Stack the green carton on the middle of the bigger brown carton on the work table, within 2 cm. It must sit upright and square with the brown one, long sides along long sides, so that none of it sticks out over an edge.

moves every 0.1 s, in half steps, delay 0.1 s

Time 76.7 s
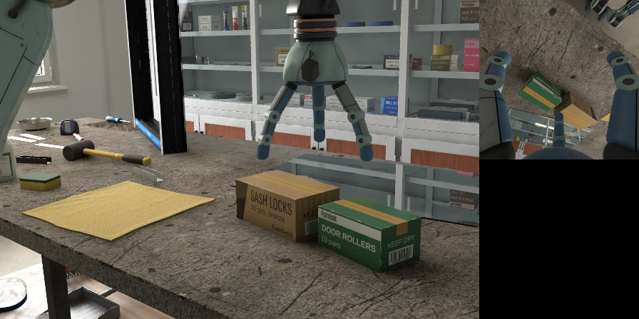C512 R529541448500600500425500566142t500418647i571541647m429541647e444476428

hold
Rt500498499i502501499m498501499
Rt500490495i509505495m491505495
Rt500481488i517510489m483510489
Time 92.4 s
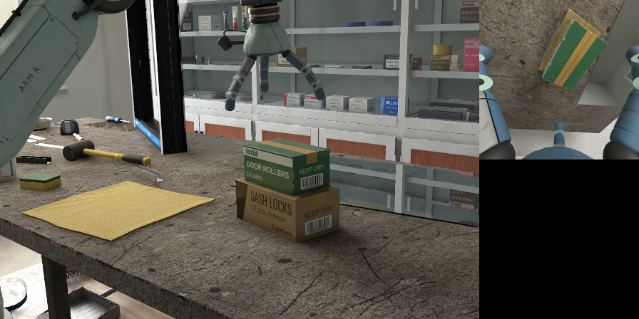C512 R517533523507600507581490558142t500401636i585550636m415550636e451479459

hold
hold
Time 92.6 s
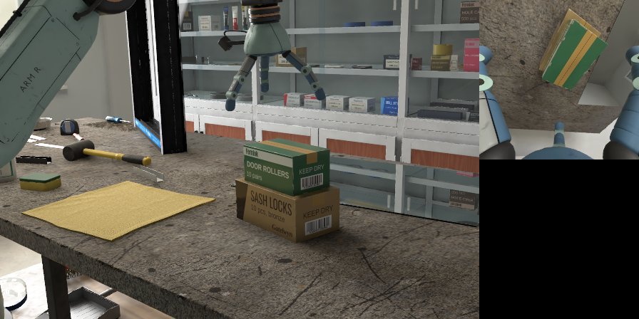C512 R518533523507600507581491558142t500401636i585550636m415550636e451479459

hold
R501500503
hold
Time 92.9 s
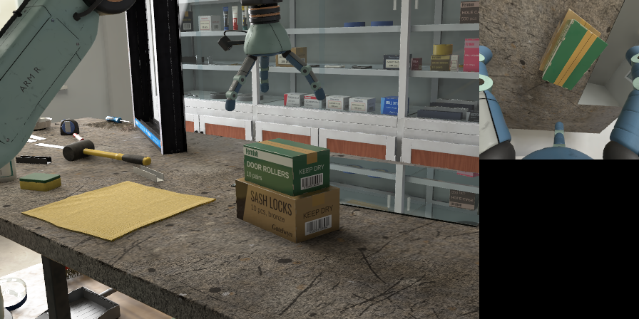C512 R518533523507600507581491558142t500401636i585550636m415550636e451479459

hold
hold
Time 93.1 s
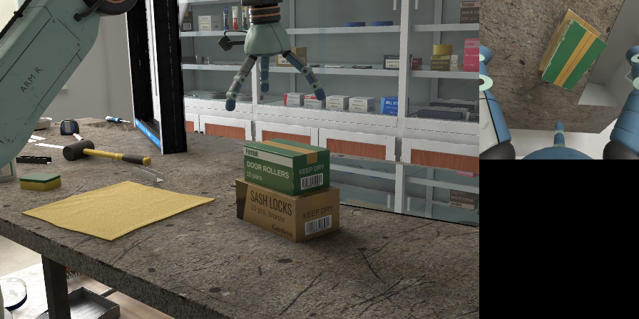C512 R518534524507600506581491558142t500401636i585550636m415550636e451480459

hold
hold
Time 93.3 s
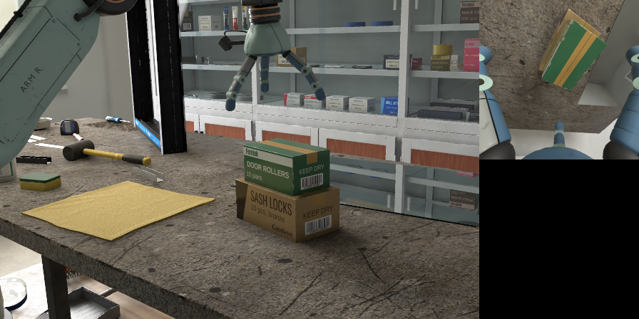C512 R518533524507600506581491558142t500401636i585550636m415550636e451480459

hold
hold
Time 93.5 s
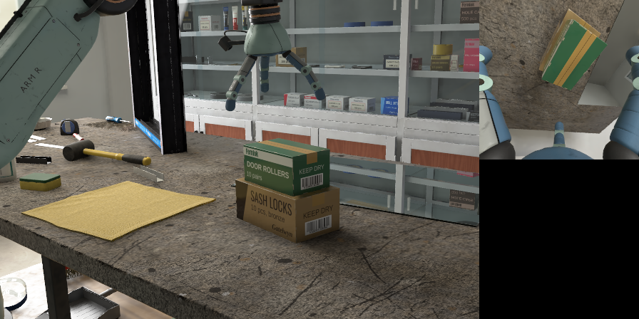C512 R518533524507600507581491558142t500401636i585550636m415550636e451480459

hold
hold
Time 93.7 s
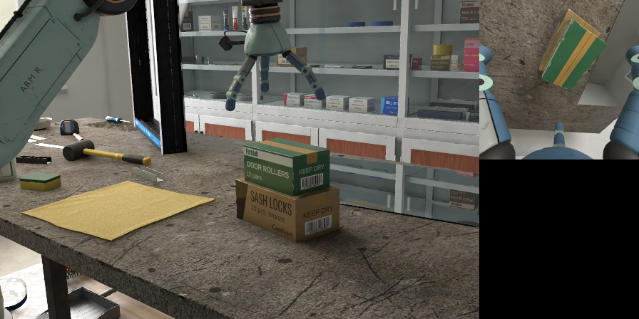C512 R518533524507600507581491558142t500401636i585550636m415550636e451480459

done
